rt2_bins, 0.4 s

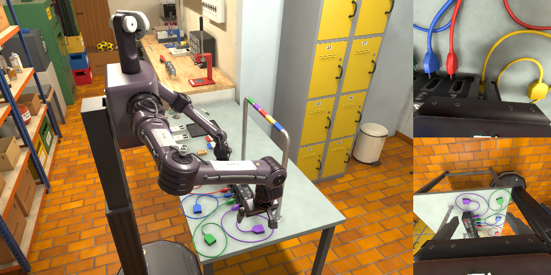R 385 -424 1068, 0 38 -93, -100 -1 0, 110. L 470 103 794, 14 1 -99, -1 100 1, 12. Base. Camera 25 -1089 1873, 23 82 -53, 96 -29 -3

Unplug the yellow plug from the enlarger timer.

0 128 128 128 128 128 128 1 107 128 128 128 128 128 255 128 128 128
